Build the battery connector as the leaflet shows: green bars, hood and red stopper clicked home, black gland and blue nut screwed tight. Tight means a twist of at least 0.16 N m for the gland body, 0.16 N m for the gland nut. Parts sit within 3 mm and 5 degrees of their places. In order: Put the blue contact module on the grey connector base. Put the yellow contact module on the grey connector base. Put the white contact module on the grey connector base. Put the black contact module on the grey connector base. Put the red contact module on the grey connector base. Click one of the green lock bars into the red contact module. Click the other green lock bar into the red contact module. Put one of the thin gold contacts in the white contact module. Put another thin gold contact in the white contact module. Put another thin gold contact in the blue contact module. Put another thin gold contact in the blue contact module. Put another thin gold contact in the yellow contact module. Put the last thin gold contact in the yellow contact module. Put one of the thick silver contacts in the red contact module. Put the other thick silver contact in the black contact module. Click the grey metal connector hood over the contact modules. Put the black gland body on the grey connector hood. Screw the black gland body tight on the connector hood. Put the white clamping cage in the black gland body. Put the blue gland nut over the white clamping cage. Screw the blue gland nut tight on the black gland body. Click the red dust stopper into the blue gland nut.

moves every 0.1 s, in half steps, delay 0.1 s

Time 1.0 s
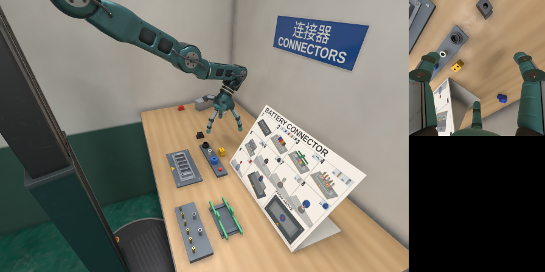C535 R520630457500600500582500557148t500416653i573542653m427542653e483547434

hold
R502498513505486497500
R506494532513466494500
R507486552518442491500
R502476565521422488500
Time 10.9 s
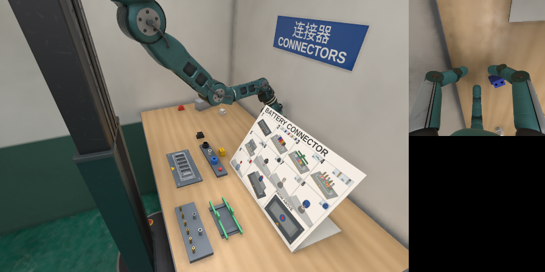C535 R578647467499600500402499522043t500473653i531518653m476514653e506580435

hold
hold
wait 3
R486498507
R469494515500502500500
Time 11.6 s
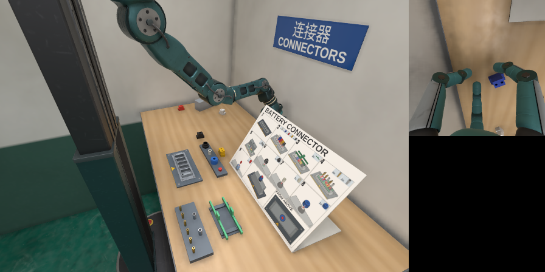C535 R578647467499600500402499522040t500480653i538522652m483510652e506580435

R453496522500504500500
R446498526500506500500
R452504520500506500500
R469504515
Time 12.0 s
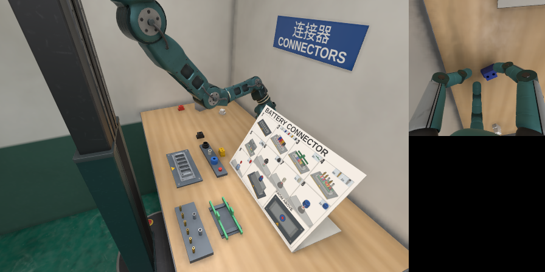C535 R569646471500600500403500524040t500480653i538522652m483510652e500584436

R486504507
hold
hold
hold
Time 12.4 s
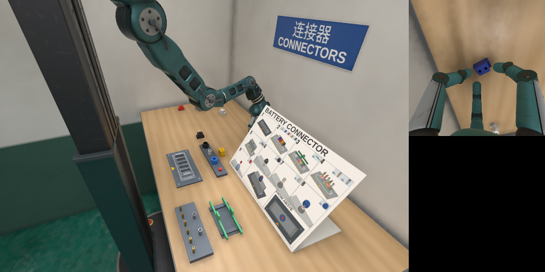C535 R565647473500600500403500526040t500480653i538522652m483510652e497585436

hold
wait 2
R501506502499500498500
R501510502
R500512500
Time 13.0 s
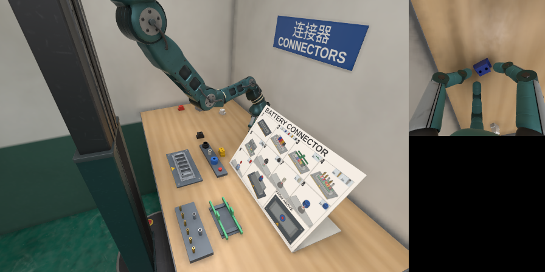C535 R565648473500600500403500526040t500480653i538522652m483510652e497585436

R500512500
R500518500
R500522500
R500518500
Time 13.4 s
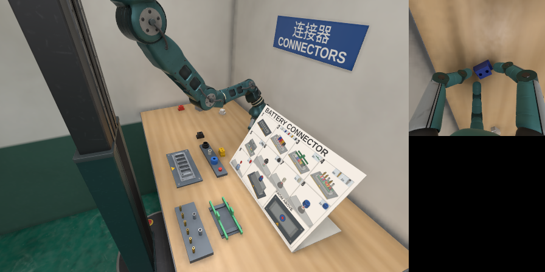C535 R565651473500600500403500526040t500480653i538522652m483510652e497585436

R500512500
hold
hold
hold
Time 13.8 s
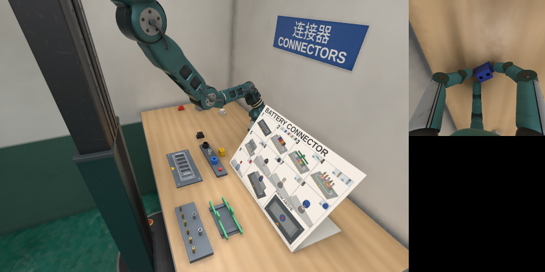C535 R565653473500600500403500526040t500480653i538522652m483510652e498585437

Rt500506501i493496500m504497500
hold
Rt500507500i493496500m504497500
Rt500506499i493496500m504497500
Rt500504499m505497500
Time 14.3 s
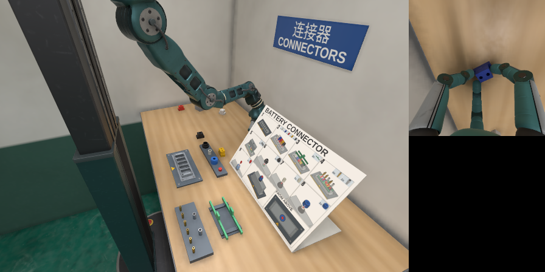C535 R565653473500600500403500526028t500486653i532519653m486508652e498585437

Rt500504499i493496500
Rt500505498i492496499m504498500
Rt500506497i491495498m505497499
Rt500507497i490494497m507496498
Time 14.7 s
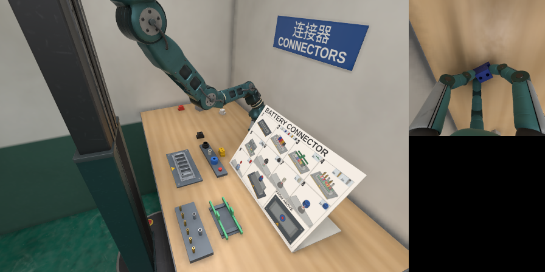C535 R565653473500600500403500526023t500489653i530518654m489506653e498585437

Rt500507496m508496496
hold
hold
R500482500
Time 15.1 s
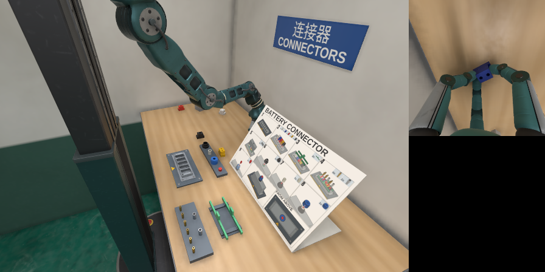C535 R565653473500600500403500526019t500491652i531518654m492505653e498585437

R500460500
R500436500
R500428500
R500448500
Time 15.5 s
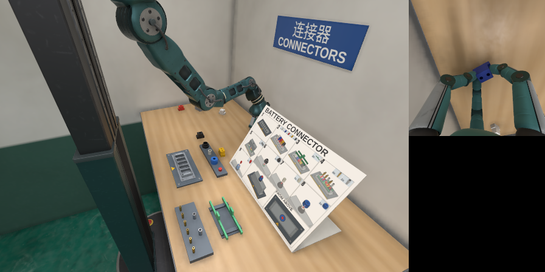C535 R565646473500600500403500526019t500492651i531518654m492505653e497585436

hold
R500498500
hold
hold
